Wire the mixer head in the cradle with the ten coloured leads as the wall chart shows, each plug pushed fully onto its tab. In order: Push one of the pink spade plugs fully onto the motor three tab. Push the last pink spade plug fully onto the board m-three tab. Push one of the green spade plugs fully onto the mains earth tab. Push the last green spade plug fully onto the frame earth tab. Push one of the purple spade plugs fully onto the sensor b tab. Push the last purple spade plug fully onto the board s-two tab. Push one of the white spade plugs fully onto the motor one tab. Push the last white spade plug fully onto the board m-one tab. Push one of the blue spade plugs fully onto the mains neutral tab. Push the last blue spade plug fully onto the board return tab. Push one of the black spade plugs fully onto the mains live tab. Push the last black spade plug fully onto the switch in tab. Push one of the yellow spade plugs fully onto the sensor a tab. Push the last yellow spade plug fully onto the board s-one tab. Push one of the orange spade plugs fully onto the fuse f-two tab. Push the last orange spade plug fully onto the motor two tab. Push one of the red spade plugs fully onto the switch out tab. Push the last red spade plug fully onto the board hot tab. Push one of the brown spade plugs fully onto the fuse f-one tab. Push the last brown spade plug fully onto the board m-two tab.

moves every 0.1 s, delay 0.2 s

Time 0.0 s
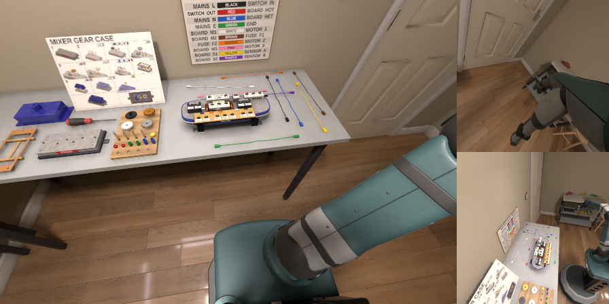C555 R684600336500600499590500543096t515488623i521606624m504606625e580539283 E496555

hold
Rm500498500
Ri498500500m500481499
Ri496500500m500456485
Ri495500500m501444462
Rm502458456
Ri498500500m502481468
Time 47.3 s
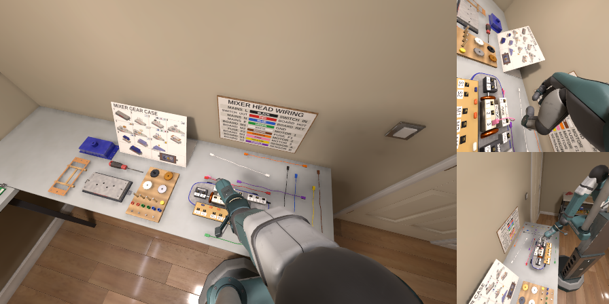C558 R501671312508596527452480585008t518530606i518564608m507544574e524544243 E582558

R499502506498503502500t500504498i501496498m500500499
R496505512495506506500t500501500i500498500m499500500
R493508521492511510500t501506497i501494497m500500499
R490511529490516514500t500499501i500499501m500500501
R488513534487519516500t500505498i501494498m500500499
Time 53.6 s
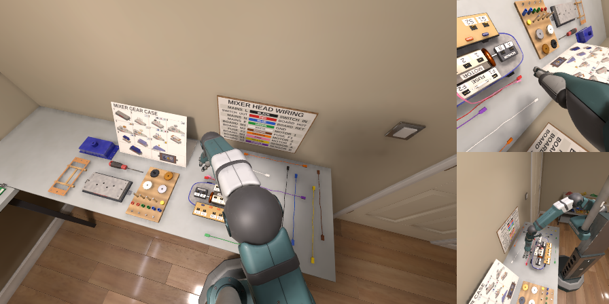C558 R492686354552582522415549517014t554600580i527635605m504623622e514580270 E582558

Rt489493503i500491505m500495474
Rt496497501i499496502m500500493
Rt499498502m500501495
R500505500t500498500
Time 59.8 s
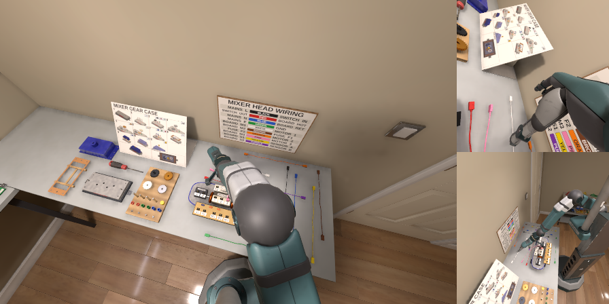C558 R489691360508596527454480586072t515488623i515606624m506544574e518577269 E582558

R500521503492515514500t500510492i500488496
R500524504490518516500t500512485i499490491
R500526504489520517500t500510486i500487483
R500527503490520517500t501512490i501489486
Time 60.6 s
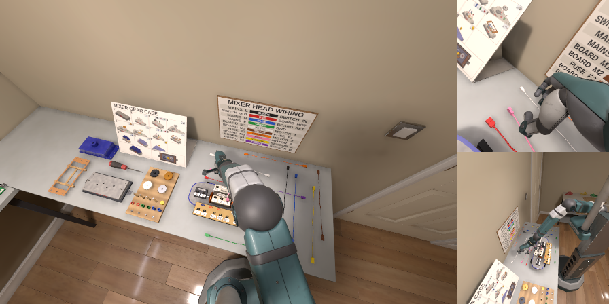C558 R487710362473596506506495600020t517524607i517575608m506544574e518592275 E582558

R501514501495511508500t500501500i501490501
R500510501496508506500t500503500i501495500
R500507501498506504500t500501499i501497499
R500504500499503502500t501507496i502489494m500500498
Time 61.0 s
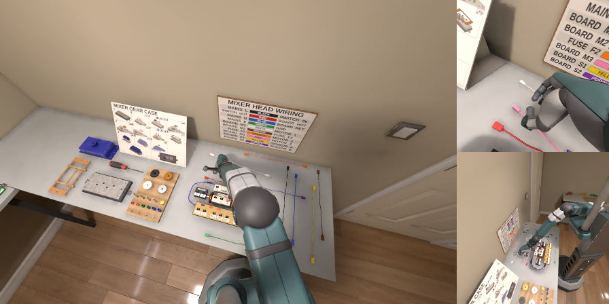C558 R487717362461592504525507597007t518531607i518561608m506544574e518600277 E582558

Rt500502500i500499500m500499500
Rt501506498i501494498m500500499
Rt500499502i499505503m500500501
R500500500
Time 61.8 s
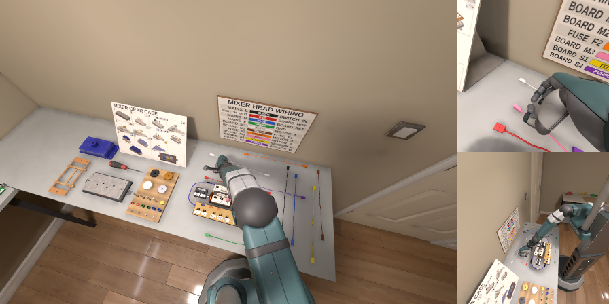C558 R486721363459591504528509596001t518535607i518559608m506543574e517604278 E582558

R495523501
R498520501
R500515500
R500510500
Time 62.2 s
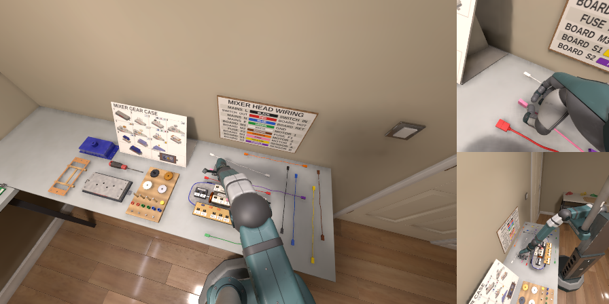C558 R484729364459591503527509596001t518535607i518559608m506543574e517612278 E582558

R500505500
hold
hold
hold
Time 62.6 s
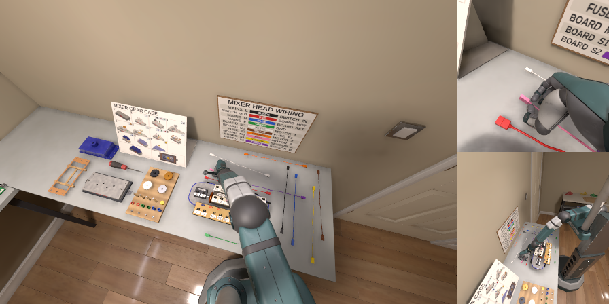C558 R484733364459591503527509596001t518535607i518559608m506543574e516617278 E582558

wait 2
Rt499506500i500495500
hold
Rt500505500i501495500
Rt501503500i501495500
Rt501503499i501495499
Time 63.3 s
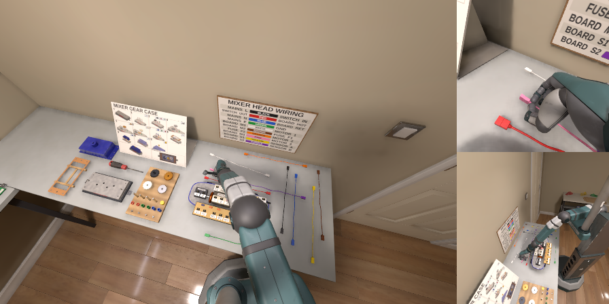C558 R484733364459591503527509596000t517539607i519555608m506543574e517617278 E582558

Rt500504499i500495498
Rt500500499i500499499
Rt501511493i502490493m500500499
Rt503521485i504481485m500500497
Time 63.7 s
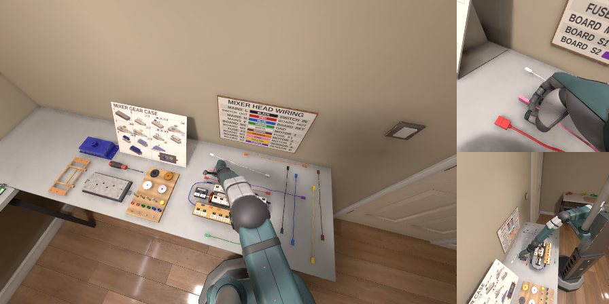C558 R484733364459591503527509596000t518540608i519553609m506543574e517617278 E582558

Rt505527477i506476478
Rt504525480i505477481m500500497
Rt504521484i505480484m500500497
Rt503517488i504483488m500500497
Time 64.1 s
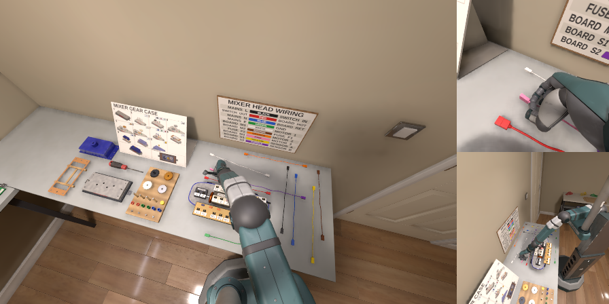C558 R484733364459591503527509596000t517542606i519552607m506544571e517617278 E582558

R501500499t503514491i503486491m500500497
Rt503513492i503487492m500500497
Rm500500497
Ri503487491m500500497
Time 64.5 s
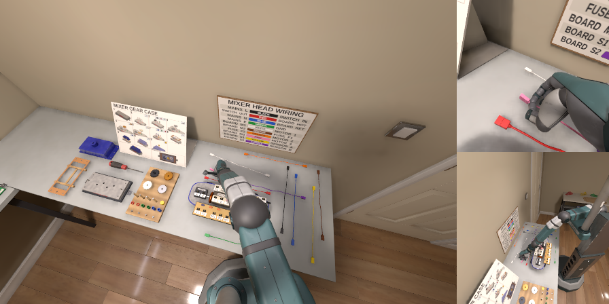C558 R484733364459591503527509596000t517541607i519552608m507544568e517617278 E582558

Rt503514491m500500497
R500499500
R500493500m500501498
R500486500
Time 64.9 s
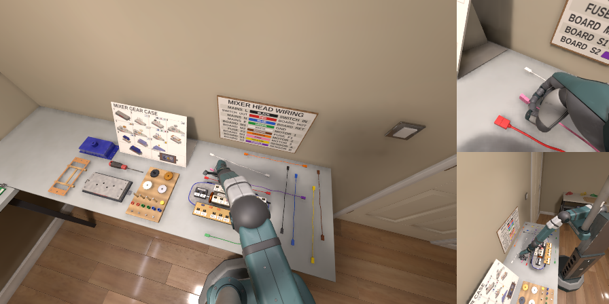C558 R484733364459591503527509596000t517541607i519552609m507544564e517617278 E582558

R501479499m500501499
R502474498
R503474498
R504476498
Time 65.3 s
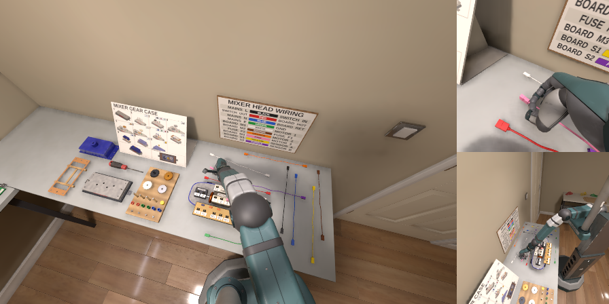C558 R485726364459591504527509596000t517541607i519552609m507545563e517612278 E582558

R504479498
R503483498500500500500
R502487498
R502491499
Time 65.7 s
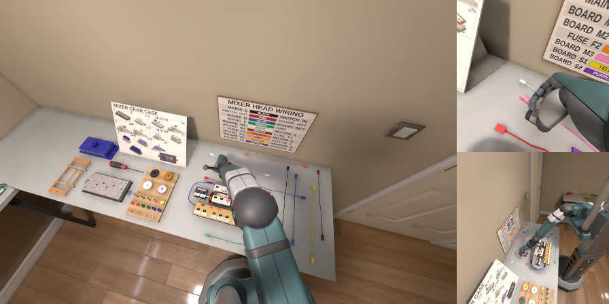C558 R486717363459591504528509596000t517541607i519552609m507545563e518601277 E582558

R501495499
hold
hold
hold
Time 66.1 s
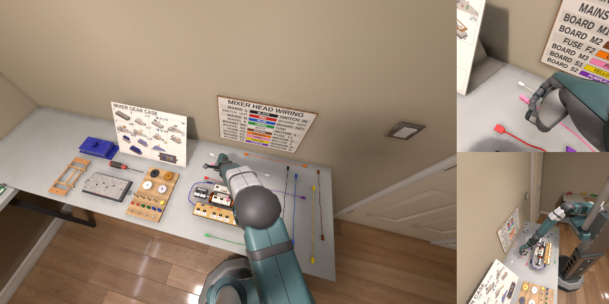C558 R487714362459591504528508596000t517541607i519552609m507545563e518597277 E582558

R500491499
R500480497
R499468495
R499460494
R501453493500498499500
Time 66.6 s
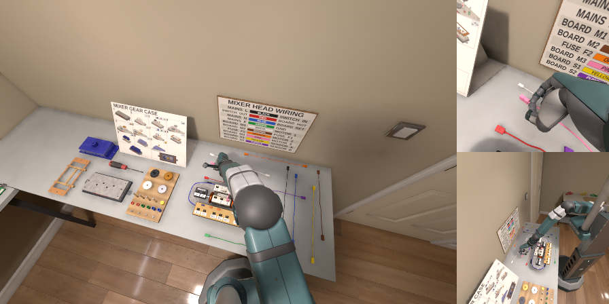C558 R487710362459591504528508596000t517541607i519552609m507545563e518593276 E582558

R506451491501496497500t503515490i503486490
R517455489504491492500t503517488i503484488
R529463488507487487500t504519486i504482486
R539476489509484483500t504522484i504480484
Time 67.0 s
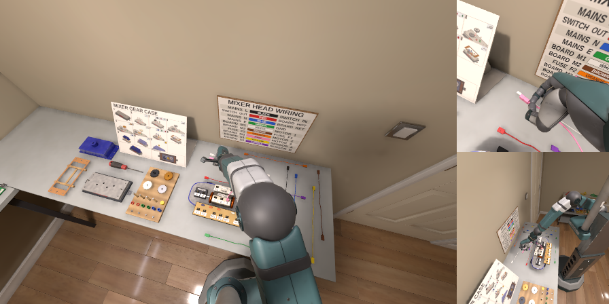C558 R488691359461592504526507596000t517541607i519552609m507545563e520577270 E582558

R545488490510482480500t505524481i505478481
R547495490510482478500t505526479i506476479
R547498490510483477500t505523482i505479482
R547499490509484476500t504519486i504482486m500501498
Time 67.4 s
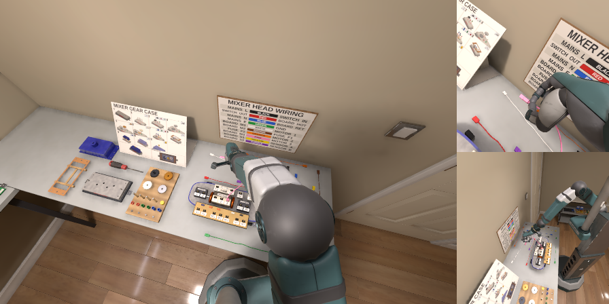C558 R504680355482598510503490599000t517541607i519552608m507545563e527565264 E582558

R547499490508484476500t503516489i503485489
R547499490507485475500t503514491i503487491m500501499
R545499491507486476500m500500501
R541499492506488478500
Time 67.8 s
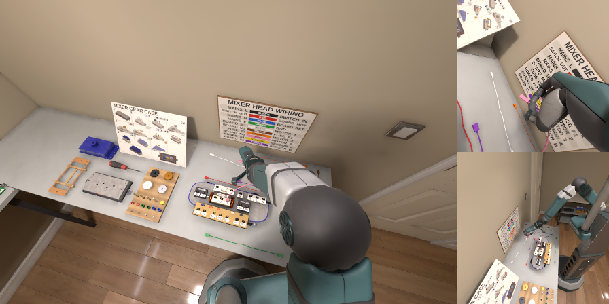C558 R525679351512597523474481595000t517541607i519552609m507546561e534561262 E582558

R536500492505490480500
R531501493504492483500
R525501495503494486500
R519500497501496490500
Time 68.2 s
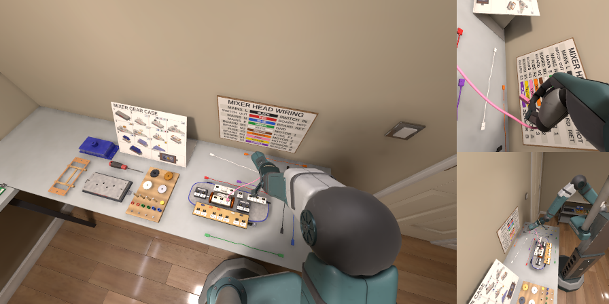C558 R543678348537586536452485586000t517541607i519552609m507546562e540559261 E582558

R514500497501497493500
R507499498501499496500t503516490i503485490
Rt504518487i504483487
R500499501t504521485i505481485
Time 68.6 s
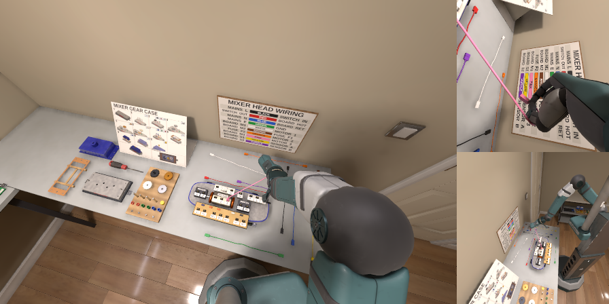C558 R552678346548577541444491582000t517541607i519552609m507546562e543559262 E582558

Rt504523482i505479482
Rt505525480i506477480
Rt506527477i507476477 B498500499
B494500498
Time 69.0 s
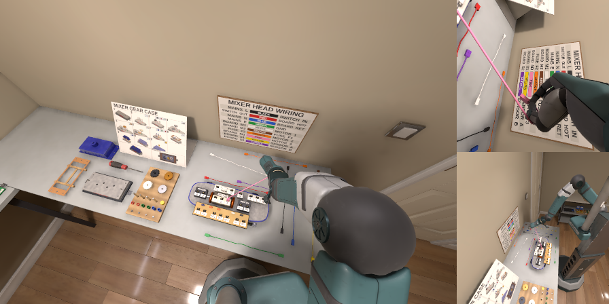C558 R553678346549577542444491582000t517541607i519552609m507546562e544560262 E582558

B487500495
Ri506476478 B480500492
B472500488
B466500486
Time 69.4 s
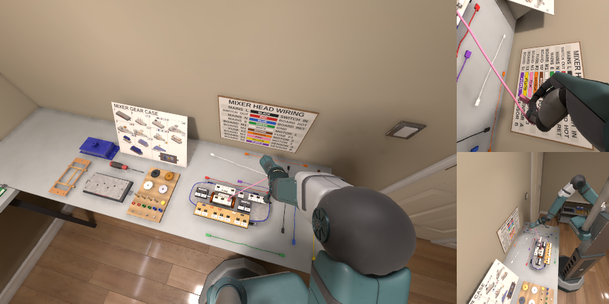C558 R552678346549577542444491582000t517542606i519551608m507546562e543560261 E582558

B460501483
B454501481
B448501480
B444501480
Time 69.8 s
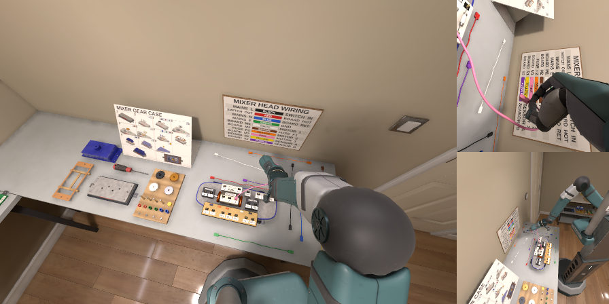C558 R552678346549577542444491582000t517542606i519551608m507546562e543560262 E582558

R500500499 B440501477
B435502475
B432502473
Rt505526478 B430502473
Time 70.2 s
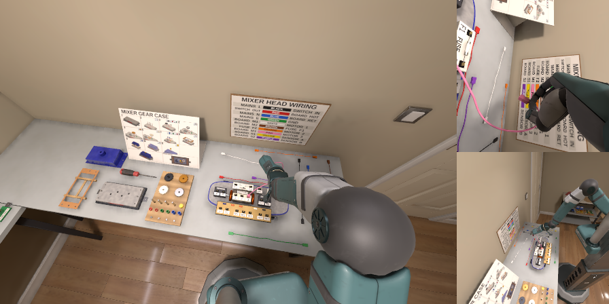C558 R552678346549577542444491582000t517542606i519551608m507546562e543560262 E582558

B428502473
B426502472
B425502472
B426502472
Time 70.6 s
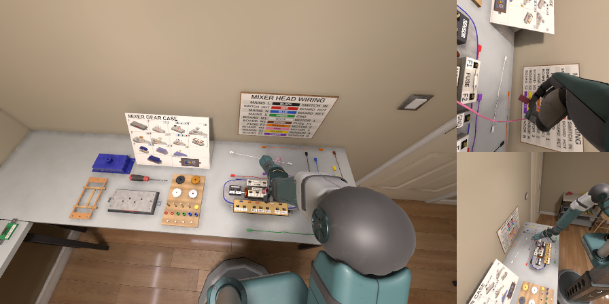C558 R552678346549577542444491582000t517542606i519552608m507546562e543559262 E582558

B428502472
B429502473
B431502474
B433502475
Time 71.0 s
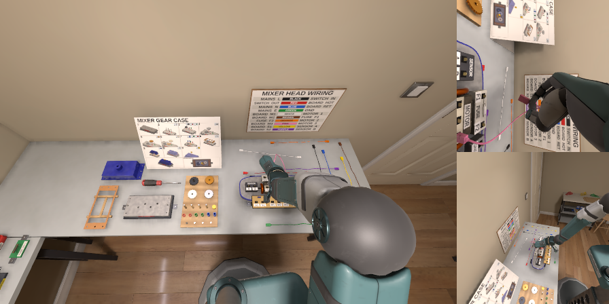C558 R552678346549577542444491582000t517542606i519552608m507546562e543559262 E582558

B437501476
B442501478
B447501479
B451501480
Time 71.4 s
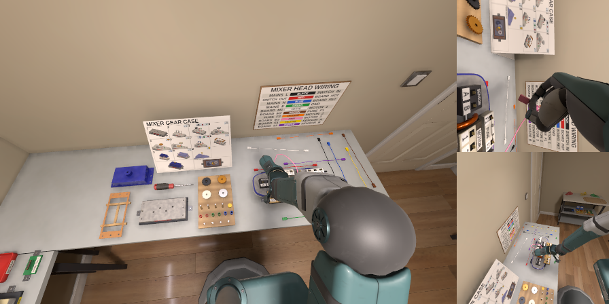C558 R552678346549577542444491582000t517542606i519552608m507546562e544559262 E582558

R500500500 B456501484
R499500500 B463501486
B469501489
B476501491
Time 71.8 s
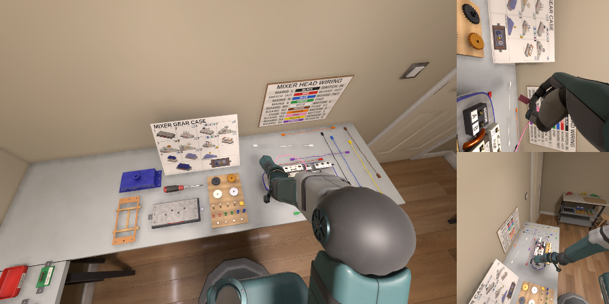C558 R552678346549577542444491582000t517542606i519552608m507546562e544559262 E582558

B483500495
B490500497
hold
hold
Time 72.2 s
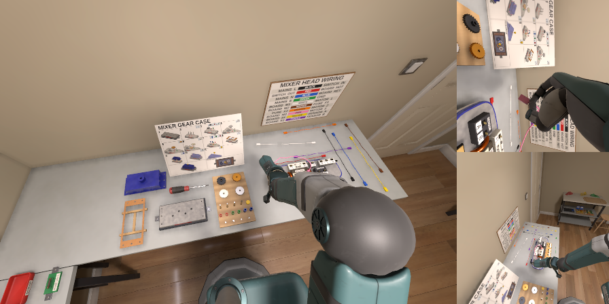C558 R552678346549577542444491582000t517542606i519552608m507546562e544560262 E582558

hold
hold
hold
B500500500
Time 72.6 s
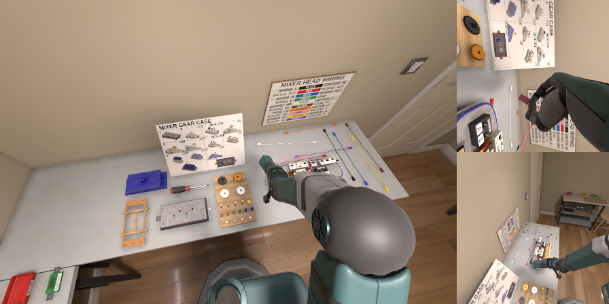C558 R552678346549577542444491582000t517542606i519552608m507546562e543560262 E582558

hold
hold
R509500500500502500500
R521500500500504500500
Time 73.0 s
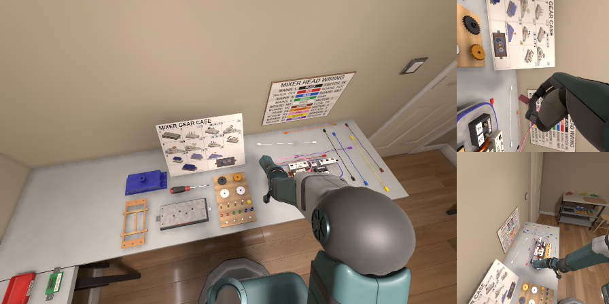C558 R552678346549577542444491582000t517542606i519552608m507546562e543560262 E582558

R534500500500506500500
R543500499500508500500
R550500499500509500500
R555499500500510500500
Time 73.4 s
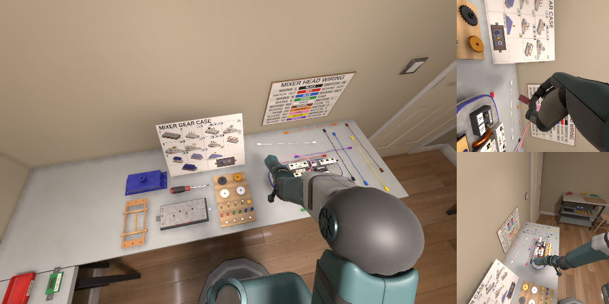C558 R560678346551577539448491585000t517542606i519552608m507546562e547560262 E582558

R558499500500510500500
R558500500500510500500
R557500499500510500500
R557500499500510499500
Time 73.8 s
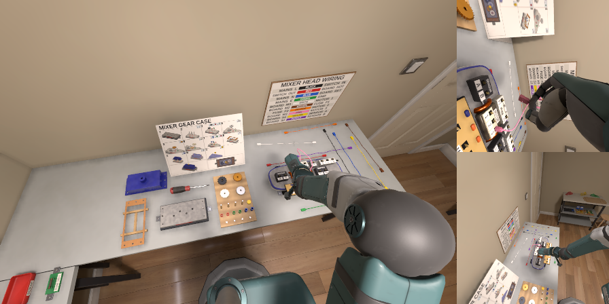C558 R582678346556577531461491592000t517542606i519552608m507546562e556562261 E582558

R556500499500509499500
R555500499500509499500
R551499499500508500500
R545500499500507500500
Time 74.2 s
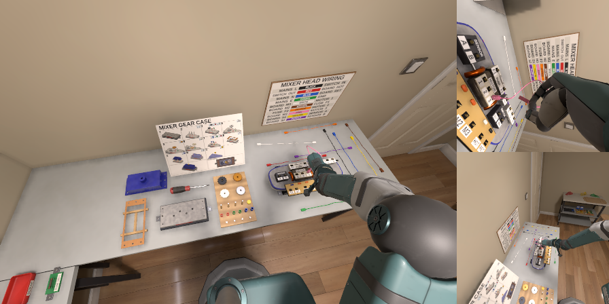C558 R609678346560577522475491597000t517542606i519551608m507546562e569566260 E582558

R537500499500505499500
R530500499500504499500
R522499499500503500500
R515499499500503500500
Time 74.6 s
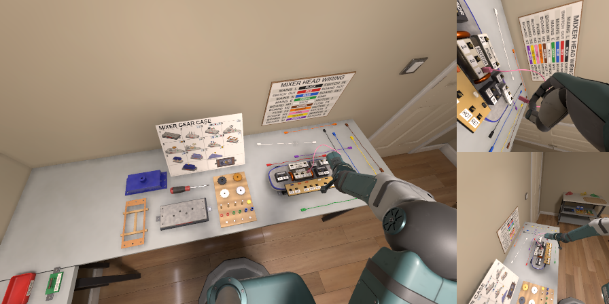C558 R625679345562577517484492598000t517542606i519551608m507546562e574570260 E582558

R508499499
hold
hold
hold
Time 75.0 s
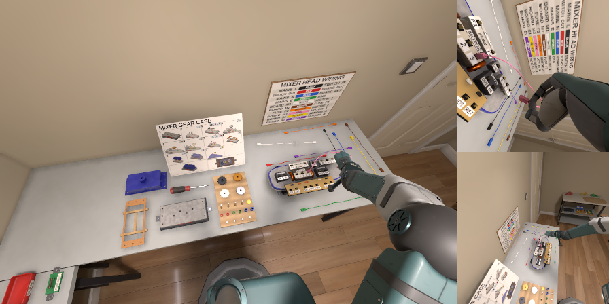C558 R632679345562577514487492599000t517542606i519551608m507546562e577571259 E582558

B499500500
B493500498
B482500495
R498499500 B469500491
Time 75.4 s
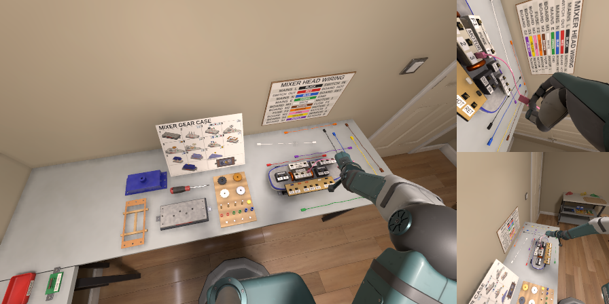C558 R632679345562577515487492599000t517542606i519551608m507546562e577571259 E582558

B457500487
B447501484
B441501481
B437501481
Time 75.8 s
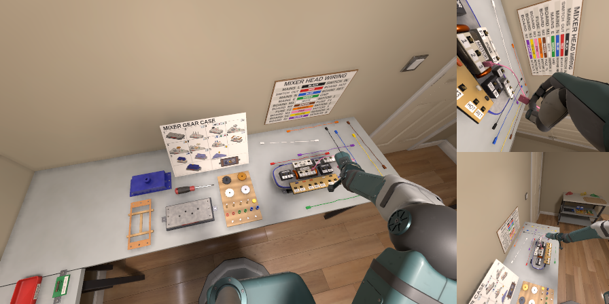C558 R632679345562577515487492599000t517542606i519551608m507546562e576571259 E582558

B436501481
B437501481
B442501483
R501500500500500500500 B449501485
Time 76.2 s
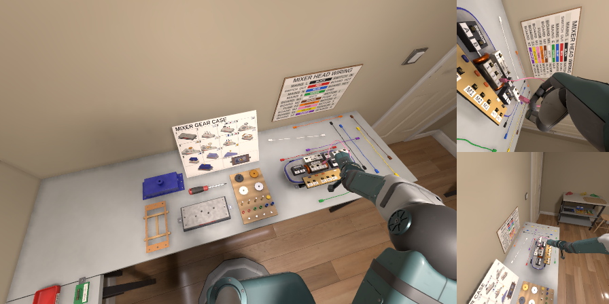C558 R632678345562577515487492599000t517542606i519551608m507546562e577571260 E582558

B459501488
B471500491
B484500496
hold
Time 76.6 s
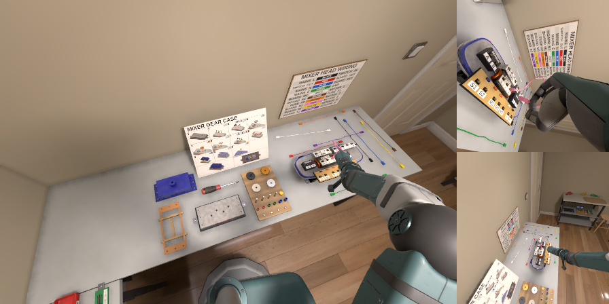C558 R633678345562577515487492599000t517542606i519551608m507546562e578571260 E582558

hold
hold
hold
hold
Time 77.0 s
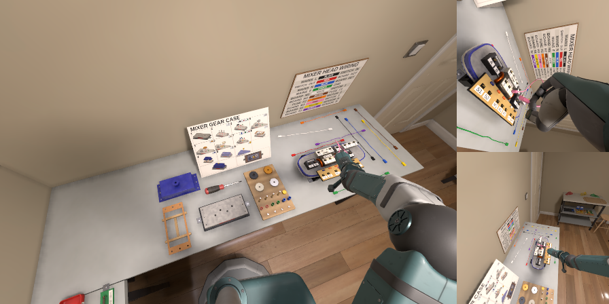C558 R632679345562577515487492599000t517542606i519551608m507546562e577571259 E582558

hold
hold
hold
hold
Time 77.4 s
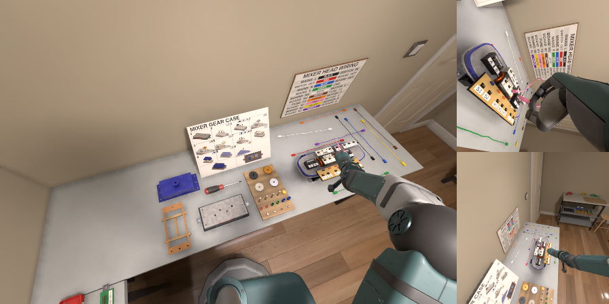C558 R632678345562577515487492599000t517542606i519551608m507546562e577571259 E582558

R508502505498497495500
R517506511496494490500
R527510517494491484500
R533512521493488479500
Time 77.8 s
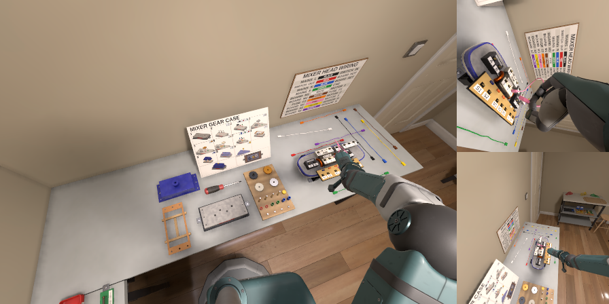C558 R634678346564575515485493599000t517542606i519551608m507546562e578572260 E582558

R535515522492488478500
R533517521492489479500
R526519517494491483500
R518520512496494487500
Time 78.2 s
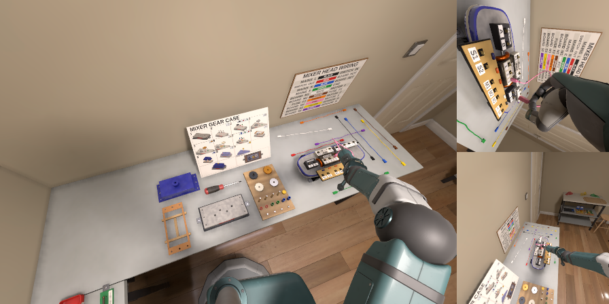C558 R649684356581555520469512594000t517542606i519551608m507546562e583591265 E582558

R510518507498496492500
R504514503
R501508501
R500503500500500500500
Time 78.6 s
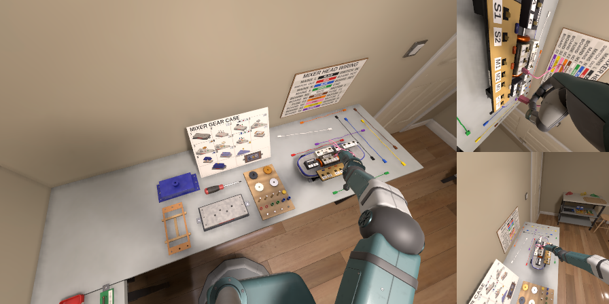C558 R656690360587543524464522591000t517542606i519552608m507546562e585601266 E582558

hold
hold
hold
hold
R499502499504502501500
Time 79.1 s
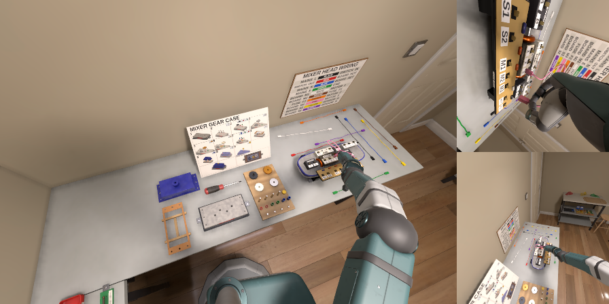C558 R656693361587542524464522591000t517542606i519552608m507546562e586604267 E582558

R499505498508504503500
R499510498510504504500
R499513499510504503500
R500514499506502502500
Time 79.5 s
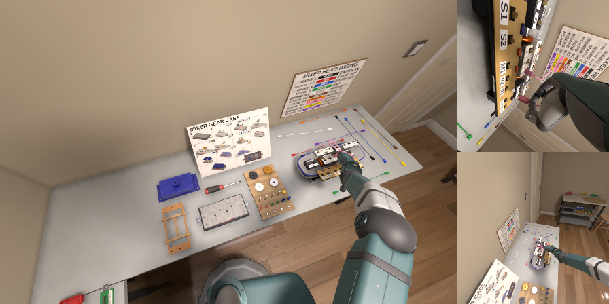C558 R656694360587543524467514593000t517542606i519552608m507546562e586604267 E582558

R500512499503501501500
R500509499
R500506500
R499506500
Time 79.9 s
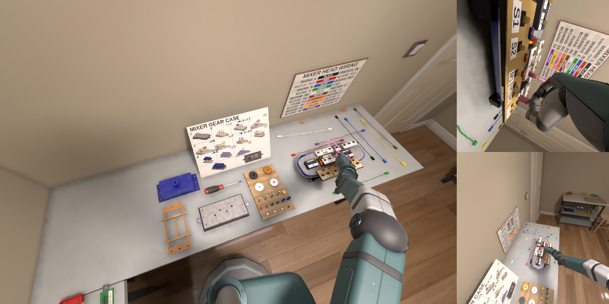C558 R656700360587543525470506595000t517542606i519551608m507546562e586610267 E582558

R499505500
R500504500
hold
hold
